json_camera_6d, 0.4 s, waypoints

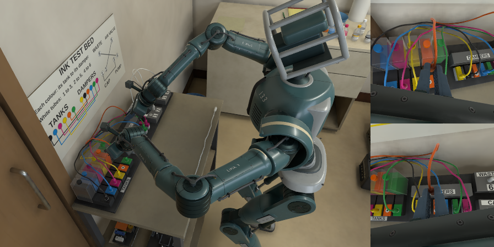R -234 -29 1207, -63 49 60, 11 -71 69, 10. L -269 99 1093, -51 28 81, 59 -58 56, 10. Base. Camera 986, -3 -71 -71
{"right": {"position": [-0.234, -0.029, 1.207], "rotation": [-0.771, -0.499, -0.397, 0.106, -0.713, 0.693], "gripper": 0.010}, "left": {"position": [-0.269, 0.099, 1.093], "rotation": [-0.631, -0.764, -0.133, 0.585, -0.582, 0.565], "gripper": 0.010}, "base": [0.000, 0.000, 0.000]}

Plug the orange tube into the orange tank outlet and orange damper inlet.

{"right": {"position": [-0.196, 0.021, 1.241], "rotation": [-0.712, -0.543, -0.444, 0.105, -0.708, 0.699], "gripper": 0.000}, "left": {"position": [-0.243, 0.141, 1.127], "rotation": [-0.586, -0.784, -0.202, 0.591, -0.585, 0.556], "gripper": 0.000}, "base": [0.000, 0.000, 0.000]}
